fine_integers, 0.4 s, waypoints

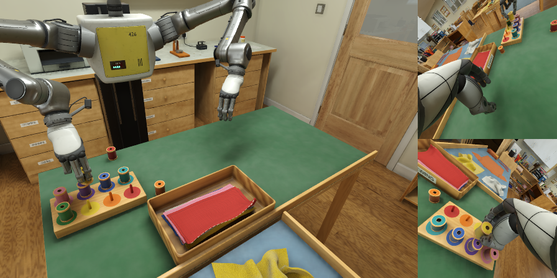R 663 -313 889, -1 0 -100, 100 0 -1, 24, tips 15 30 134, 27 72 136, 7 69 135, -11 46 61. L 628 217 937, 0 0 -100, -64 77 0, 50, tips 13 -18 134, 25 -84 135, 7 -83 135, -11 -84 131. Base. Camera 1289 -303 1360, -69 47 -55, 54 84 4
66251,-31252,88948,-22154,-22210,92,2428,1522,3017,13392,2652,7250,13568,699,6881,13476,-1061,4596,6073,62818,21650,93676,-10715,29509,2,4974,1320,-1778,13401,2478,-8409,13522,670,-8336,13527,-1124,-8393,13132,0,0,0

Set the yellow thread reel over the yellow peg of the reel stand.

70541,-32396,87939,-22221,-22232,83,911,1619,4709,12915,2486,6167,13325,689,6445,13351,-1058,4526,6069,62825,21678,93706,-10779,29492,-19,4964,1305,-1790,13400,2488,-8422,13516,663,-8392,13528,-1120,-8451,13181,-9,-6,1
